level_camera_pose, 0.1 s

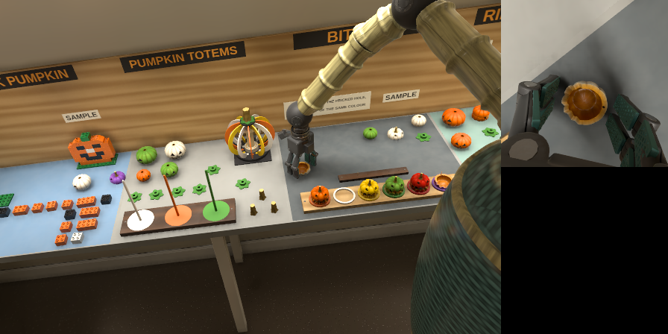R 67 1030 1117, 0 100 0, 76 0 65, 77. Base. Camera 1054, -8 67 74, 99 12 0
R517758529500600500576500565077 B500500500

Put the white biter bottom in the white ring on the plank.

R517758529500600500576500565053
